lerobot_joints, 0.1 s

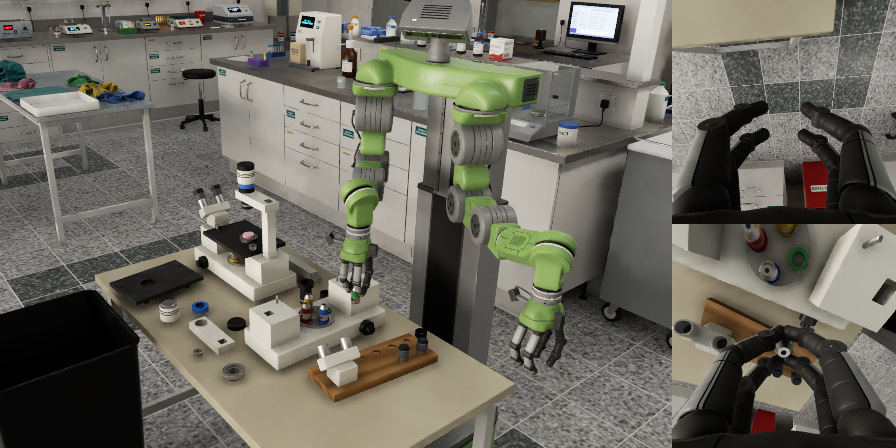R joints -45 -2 80 32 125 142 -35, 414 132 174, 1 0 -100, -91 -40 -1, 0, tips 19 -4 146, 18 5 146, -18 4 146, -18 -5 146. L joints 60 -2 83 28 126 140 59, 312 605 177, 0 0 -100, -99 10 0, 35, tips 18 25 147, 18 -25 147, -18 -25 147, -18 25 147. Torso joints 655. Base. Camera 1370 1241 976, -57 -72 -39, -79 62 2
{"right_j1.pos": -44.6, "right_j2.pos": -1.8, "right_j3.pos": 79.9, "right_j4.pos": 32.2, "right_j5.pos": 124.6, "right_j6.pos": 141.8, "right_j7.pos": -34.5, "right_grip.pos": 0, "right_thumb_x.pos": 18.8, "right_thumb_y.pos": -3.9, "right_thumb_z.pos": 145.5, "right_index_x.pos": 18.4, "right_index_y.pos": 5.0, "right_index_z.pos": 146.1, "right_middle_x.pos": -18.4, "right_middle_y.pos": 3.9, "right_middle_z.pos": 145.9, "right_ring_x.pos": -18.4, "right_ring_y.pos": -5.0, "right_ring_z.pos": 146.3, "left_j1.pos": 60.5, "left_j2.pos": -1.8, "left_j3.pos": 83.0, "left_j4.pos": 28.1, "left_j5.pos": 126.0, "left_j6.pos": 140.4, "left_j7.pos": 59.5, "left_grip.pos": 28, "left_thumb_x.pos": 18.4, "left_thumb_y.pos": 25.4, "left_thumb_z.pos": 146.6, "left_index_x.pos": 18.4, "left_index_y.pos": -25.4, "left_index_z.pos": 146.6, "left_middle_x.pos": -18.4, "left_middle_y.pos": -25.3, "left_middle_z.pos": 146.6, "left_ring_x.pos": -18.4, "left_ring_y.pos": 25.3, "left_ring_z.pos": 146.6, "t1.pos": 655.4, "forward.pos": 0.0, "left.pos": 0.0, "turn_left.pos": 0.0}

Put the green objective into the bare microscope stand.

{"right_j1.pos": -42.4, "right_j2.pos": -7.1, "right_j3.pos": 89.5, "right_j4.pos": 27.6, "right_j5.pos": 124.3, "right_j6.pos": 142.4, "right_j7.pos": -60.4, "right_grip.pos": 0, "right_thumb_x.pos": 18.6, "right_thumb_y.pos": 27.5, "right_thumb_z.pos": 122.7, "right_index_x.pos": 18.4, "right_index_y.pos": -39.4, "right_index_z.pos": 108.5, "right_middle_x.pos": -18.4, "right_middle_y.pos": -40.1, "right_middle_z.pos": 108.9, "right_ring_x.pos": -18.4, "right_ring_y.pos": 39.6, "right_ring_z.pos": 108.2, "left_j1.pos": 60.4, "left_j2.pos": -1.8, "left_j3.pos": 83.2, "left_j4.pos": 28.0, "left_j5.pos": 125.9, "left_j6.pos": 140.5, "left_j7.pos": 59.4, "left_grip.pos": 28, "left_thumb_x.pos": 18.4, "left_thumb_y.pos": 25.2, "left_thumb_z.pos": 146.1, "left_index_x.pos": 18.4, "left_index_y.pos": -25.5, "left_index_z.pos": 146.4, "left_middle_x.pos": -18.4, "left_middle_y.pos": -25.3, "left_middle_z.pos": 146.3, "left_ring_x.pos": -18.4, "left_ring_y.pos": 25.3, "left_ring_z.pos": 146.3, "t1.pos": 654.3, "forward.pos": 0.0, "left.pos": 0.0, "turn_left.pos": 0.0}
